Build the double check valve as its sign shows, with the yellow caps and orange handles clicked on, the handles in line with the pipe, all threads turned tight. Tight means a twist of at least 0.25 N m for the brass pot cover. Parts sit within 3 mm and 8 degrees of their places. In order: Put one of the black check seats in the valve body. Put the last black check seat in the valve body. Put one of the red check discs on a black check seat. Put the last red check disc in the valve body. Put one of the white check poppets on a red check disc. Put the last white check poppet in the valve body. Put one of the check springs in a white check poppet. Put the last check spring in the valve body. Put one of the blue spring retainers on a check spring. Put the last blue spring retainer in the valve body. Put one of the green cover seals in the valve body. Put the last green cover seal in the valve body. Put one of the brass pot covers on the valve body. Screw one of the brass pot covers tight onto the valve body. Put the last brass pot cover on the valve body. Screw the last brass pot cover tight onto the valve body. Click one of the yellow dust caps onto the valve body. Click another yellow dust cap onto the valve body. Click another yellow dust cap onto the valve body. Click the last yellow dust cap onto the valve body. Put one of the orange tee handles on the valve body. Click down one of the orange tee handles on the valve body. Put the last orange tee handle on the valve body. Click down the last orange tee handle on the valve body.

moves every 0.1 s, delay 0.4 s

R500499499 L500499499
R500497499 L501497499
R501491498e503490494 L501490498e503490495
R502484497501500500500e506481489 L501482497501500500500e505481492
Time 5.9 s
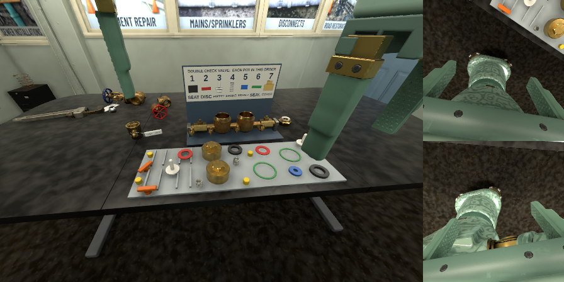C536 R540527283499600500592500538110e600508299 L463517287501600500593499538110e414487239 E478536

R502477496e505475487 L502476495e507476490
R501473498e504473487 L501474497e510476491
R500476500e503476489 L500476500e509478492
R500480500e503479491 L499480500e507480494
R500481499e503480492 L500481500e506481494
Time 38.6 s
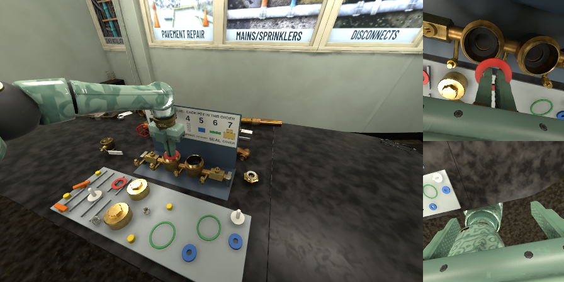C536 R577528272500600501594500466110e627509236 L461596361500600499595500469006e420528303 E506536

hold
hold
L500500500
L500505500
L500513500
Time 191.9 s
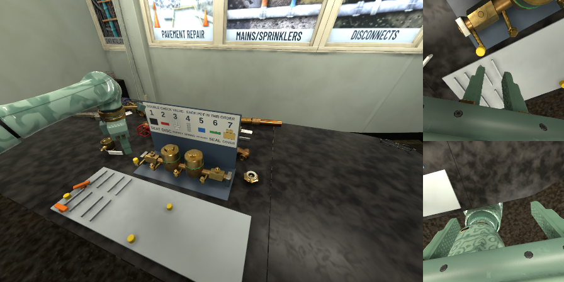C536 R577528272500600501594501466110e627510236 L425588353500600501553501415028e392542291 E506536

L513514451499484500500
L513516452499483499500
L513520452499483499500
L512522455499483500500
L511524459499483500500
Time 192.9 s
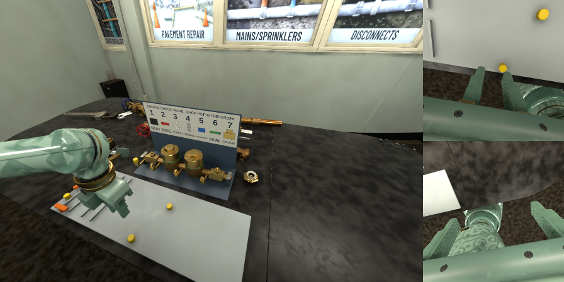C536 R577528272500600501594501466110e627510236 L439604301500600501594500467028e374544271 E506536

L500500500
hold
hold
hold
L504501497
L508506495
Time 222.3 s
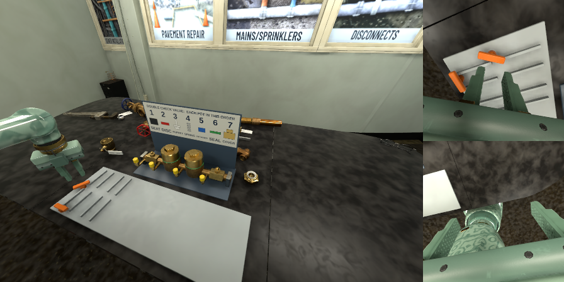C536 R577528272500600501594501466110e627510236 L378609341500600500580500561027e373545269 E506536

L497510500
L498513500
L499516500
L500514500
L501509500
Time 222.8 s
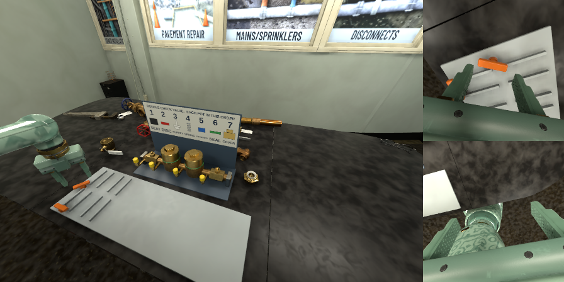C536 R577528272500600501594501466110e627510236 L375615341500600500580500561060e373547270 E506536

L500504499
L500501499
hold
hold
L500499500500500500477
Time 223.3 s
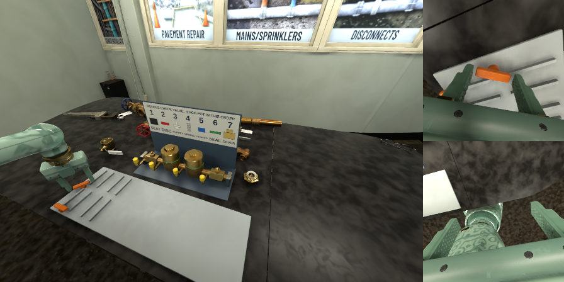C536 R577528272500600501594500466110e627510236 L375622341500600500580500561060e374550271 E506536

hold
hold
hold
hold
hold
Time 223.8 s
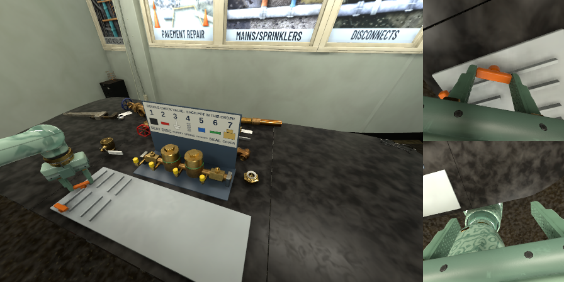C536 R577528272500600501594500466110e627510236 L375622341500600500580500561051e374550271 E506536

L500483500
L501466501500501500500
L507456503500507500500
L514452507500514500500e503483504
L524456512499517500500e509482512
L533461516499518500500
L539470519500518500500
L543477522500518500500
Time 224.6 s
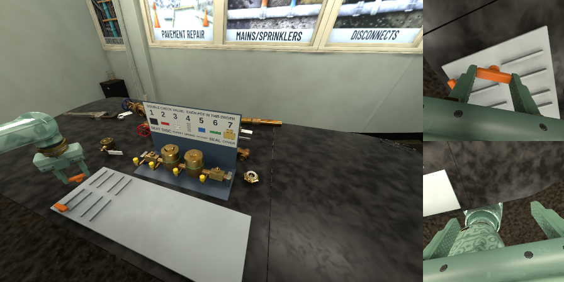C536 R577528272500600501594500466110e627510236 L377607343500600500584500555050e374544271 E506536

L544482523500518500500
L546484524500518500500
L547488524500518499500
L547492523500517499500
L548497524501517500500
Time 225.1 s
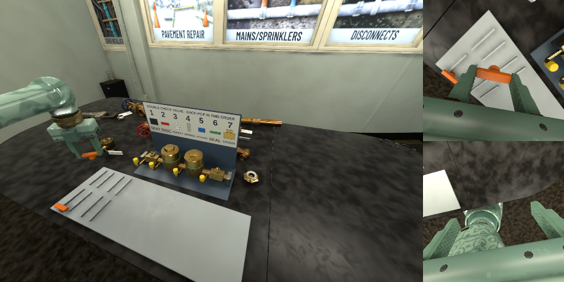C536 R577529272500600501594500466110e627510236 L395590352500600500597500526050e382539281 E506536

L546502523501518500500
L541513520501518500500
L533523516501516500500
L519525510501509500500
L507521504500503500500
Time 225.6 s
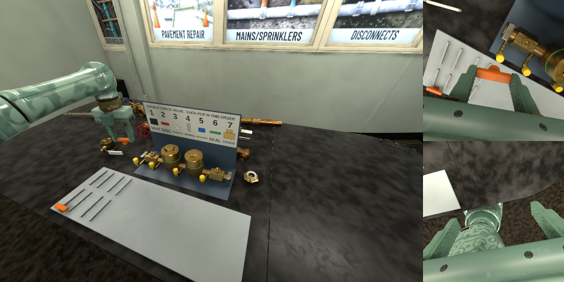C536 R577529272500600501594500466110e627510236 L421585365500600500600500492050e401537297 E506536

L501511501
L500503500
L500500499501500500500
hold
hold
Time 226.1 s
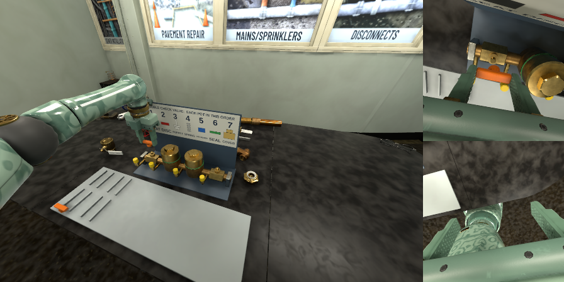C536 R577529272500600501594500466110e627510236 L436595373500600500595500469050e416543304 E506536

L498509500
L498517500500501500500
L498517500
L499513499
L500508499
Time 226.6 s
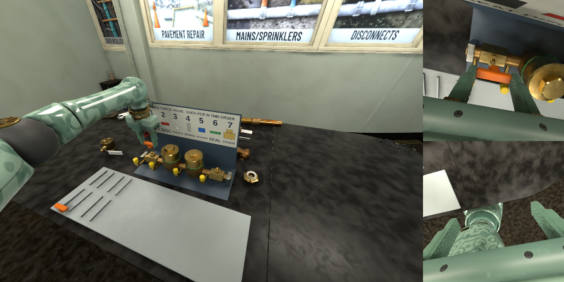C536 R577529272500600501594500466110e627510236 L436596373500600500595500469050e415543303 E506536

L500503499
L500501499
hold
hold
hold
